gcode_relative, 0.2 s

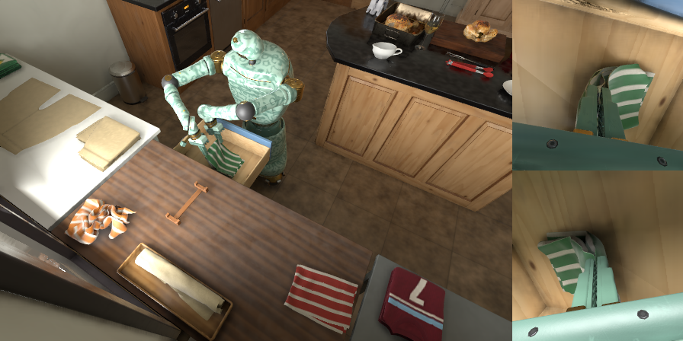R 567 -66 730, 1 36 -93, 0 -93 -36, 2. L 433 -58 713, 0 36 -93, 1 93 36, 4. Base. Camera 1254 668 1920, -50 -29 -81, -52 85 2

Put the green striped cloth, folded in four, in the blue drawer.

T1 G91 G1 X0.3 Y-3.8 Z-3.0 A0.3 B0.2 C0.0 S0.2
T2 G91 G1 X0.1 Y-4.8 Z-3.2 A0.0 B0.0 C0.0 S0.0
